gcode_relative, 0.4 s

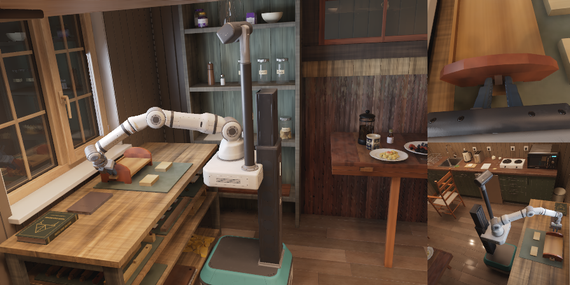R 708 196 81, 2 -64 -77, -100 -2 0, 21. Base. Camera -472 1819 839, 31 -90 -31, -95 -31 -7

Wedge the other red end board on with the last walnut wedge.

G91 G1 X-0.3 Y2.0 Z21.5 A13.0 B0.6 C0.1 S7.8
